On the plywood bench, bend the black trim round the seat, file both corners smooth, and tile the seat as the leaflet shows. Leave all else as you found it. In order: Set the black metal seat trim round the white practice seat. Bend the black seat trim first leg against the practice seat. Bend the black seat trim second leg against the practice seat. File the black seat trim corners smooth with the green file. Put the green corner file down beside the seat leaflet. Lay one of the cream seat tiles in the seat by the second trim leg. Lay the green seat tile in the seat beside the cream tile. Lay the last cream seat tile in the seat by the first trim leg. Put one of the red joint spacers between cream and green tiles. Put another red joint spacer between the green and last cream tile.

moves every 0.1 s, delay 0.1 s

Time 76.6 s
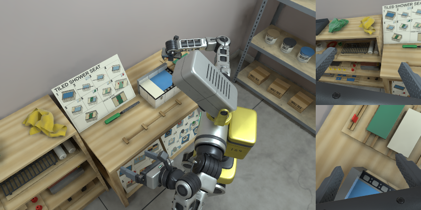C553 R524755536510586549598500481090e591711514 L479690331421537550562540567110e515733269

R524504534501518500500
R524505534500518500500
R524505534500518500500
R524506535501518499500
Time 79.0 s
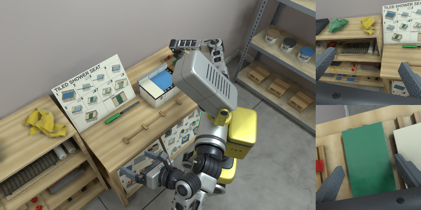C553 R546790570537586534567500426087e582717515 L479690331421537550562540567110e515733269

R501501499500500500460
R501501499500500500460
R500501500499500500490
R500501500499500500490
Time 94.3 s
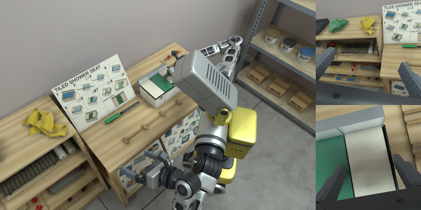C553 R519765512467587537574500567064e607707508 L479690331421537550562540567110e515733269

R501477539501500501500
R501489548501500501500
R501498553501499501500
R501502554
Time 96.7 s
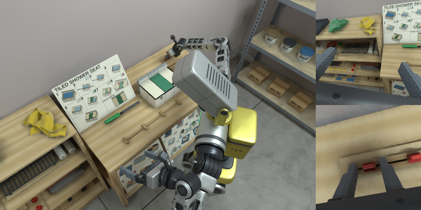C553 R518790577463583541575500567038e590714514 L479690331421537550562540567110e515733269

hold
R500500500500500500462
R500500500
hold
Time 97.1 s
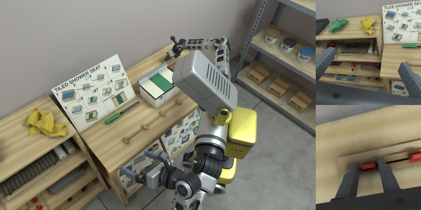C553 R518790577463583542575500567021e590714514 L479690331421537550562540567110e515733269

hold
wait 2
R500487497500499500500
R501474492500497500500
R503466480500493500500
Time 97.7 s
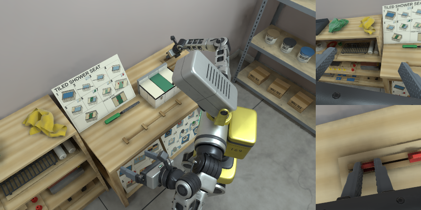C553 R518786576462583541574500567021e593712513 L479690331421537550562540567110e515733269

R503464469500489500500e532491490
R504465464500487500500e533493488
R503468463500486500500
R503473463499485500500
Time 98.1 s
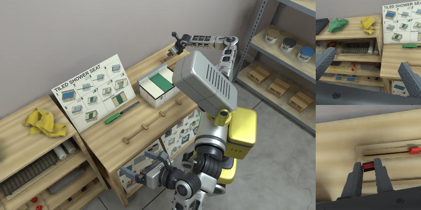C553 R520772564457583535563499578021e606708508 L479690331421537550562540567110e515733269

R502478464499484500500
R501483464499482500500
R501487464500481500500
R501489465500481500500
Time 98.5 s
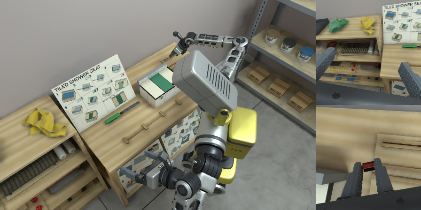C553 R522763548450583524542500591021e614706504 L479690331421537550562540567110e515733269

R501490465499482500500e514502491
R500491465499482500500
R499492465499481500500
R496494465500481500500
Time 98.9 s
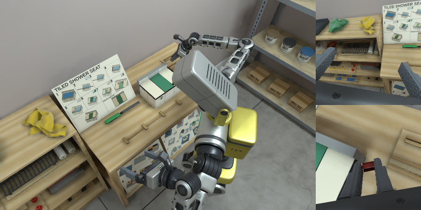C553 R522758533445583509516500599021e619707501 L479690331421537550562540567110e515733269

R492496466500481500500
R488497467500482500500
R485499468499482500500
R481502469499482500500
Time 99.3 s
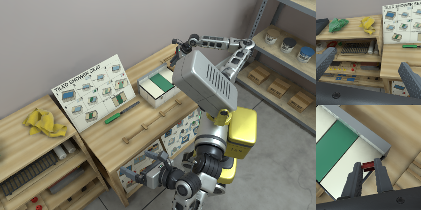C553 R519757519445583494489500599021e617707502 L479690331421537550562540567110e515733269

R478503470500481500500e482506513
R477504470500481500500e478507514
R477504470500482500500e475506514
R477504470499482500500
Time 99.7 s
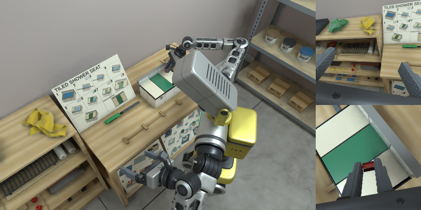C553 R510758506448583479462500592021e608709508 L479690331421537550562540567110e515733269

R477504470499482500500
R477505472500483500500
R480507474500484501500
R487514482500489501500
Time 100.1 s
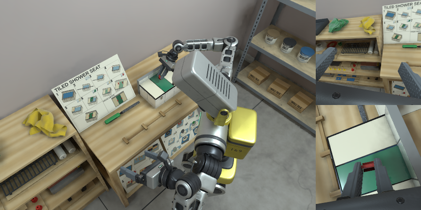C553 R500760493456583466439500579021e595711513 L479690331421537550562540567110e515733269

R494519492500495500500
R498514498
hold
hold
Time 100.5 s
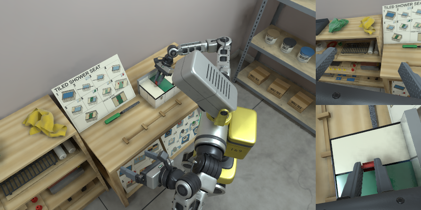C553 R498766489458583463433500575021e592712513 L479690331421537550562540567110e515733269

hold
R500500500
hold
R501503501
R501506502
R501509502
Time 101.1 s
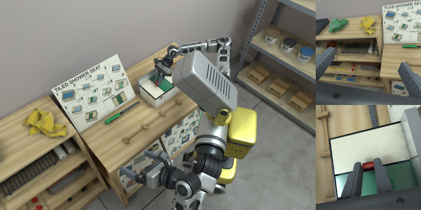C553 R498767490458583463433500575021e592712513 L479690331421537550562540567110e515733269

R500510501
R500507500
hold
hold
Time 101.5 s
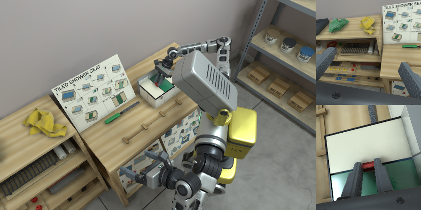C553 R498769490458583463434500575021e592712513 L479690331421537550562540567110e515733269

R500501500500499500515
R500501500500499500513
hold
hold
hold
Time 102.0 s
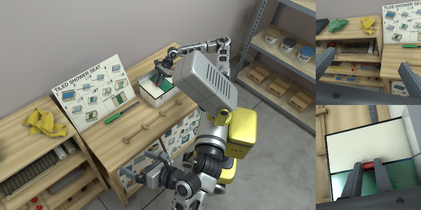C553 R498769490458583462433500574021e592712513 L479690331421537550562540567110e515733269

hold
hold
hold
hold
R500491500
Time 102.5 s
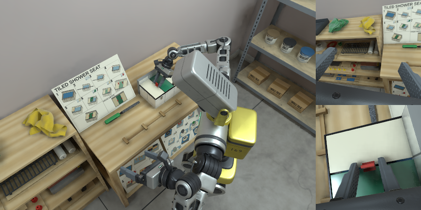C553 R498770490458583462433500574034e592712513 L479690331421537550562540567110e515733269

R501482503500502500506
R505475513500507500500
R510473525500511500500
R513478535500515500500
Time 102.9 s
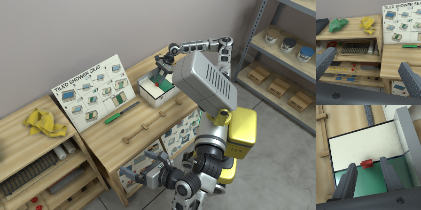C553 R500760495455583466440500580040e596711512 L479690331421537550562540567110e515733269

R514486540500517500500
R514494541500518500500
R515499541500519499503e517500494
R515500541500519500500e515501493
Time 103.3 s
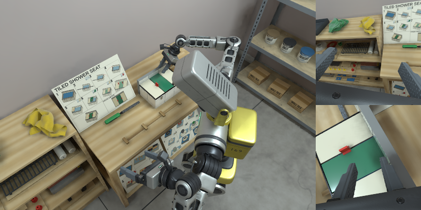C553 R506757513448583479463500593043e605710509 L479690331422537550562540567110e515733269

R515500541500518500500e513500494
R516501541500518500500
R515500541501518500500
R515501541501518500500
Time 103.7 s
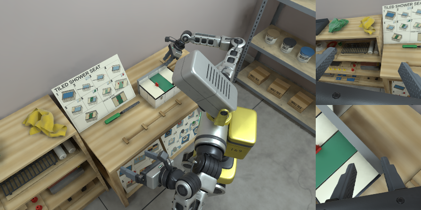C553 R512757530444583494489500599043e609709507 L479690331421537550562540567110e515733269

R515502541500519500500
R515505542500519500500
R515507542500518500500
R515510541500518500500e499503501
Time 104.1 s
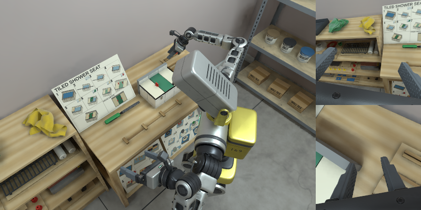C553 R518758548444583509516500599043e610708506 L479690331421537550562540567110e515733269

R516512541500519499500
R515512541501519500500
R515514541501518500500
R515515541500518500500
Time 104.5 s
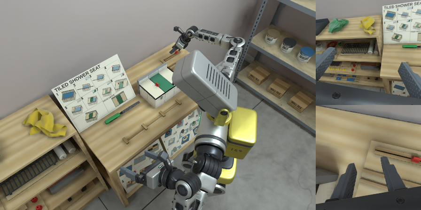C553 R524764566449583524542500591043e608709508 L479690331421537550562540567110e515733269

R515515541500518500500
R515514541501518500500
R515514539501518499500
R513512533500516499500
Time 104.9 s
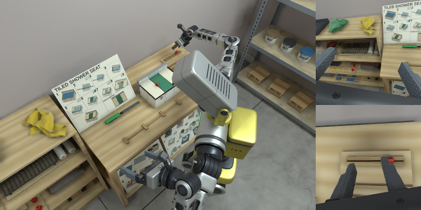C553 R530770583457583536565500576043e601710511 L479690331421537550562540567110e515733269

R510509525500512500500
R506504514
R502501505501502500500
hold
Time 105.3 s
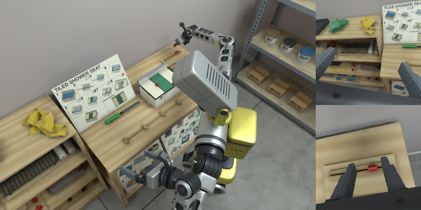C553 R533772591462583541573500569043e597711512 L479690331421537550562540567110e515733269

R499500499
hold
R500502500500500500497
R500512500500501500500
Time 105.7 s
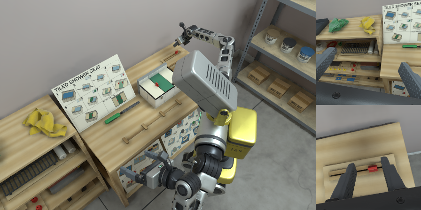C553 R533773590462583541573500568040e597711512 L479690331421537550562540567110e515733269

R500524500
R500531500499501500500
R501532500500501500500
R500527500500501500500
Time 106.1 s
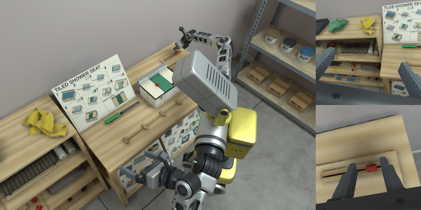C553 R533784590462583541574500567040e593713513 L479690331421537550562540567110e515733269

R500520500500501500497
R500511500
R501504500
hold
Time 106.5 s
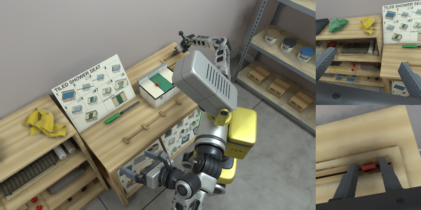C553 R533790590463583542574500567037e591714514 L479690331421537550562540567110e515733269

hold
hold
R500500500500500500463
hold
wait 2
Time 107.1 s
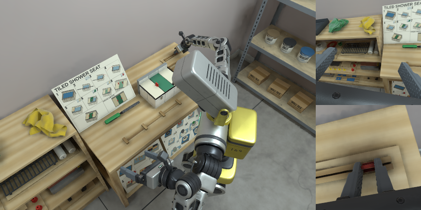C553 R533790590463583542574500567021e591714514 L479690331421537550562540567110e515733269

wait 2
R499487496500499500500
R498474490500497500500
R496467477500494500500
R493468464500491500500e533489489
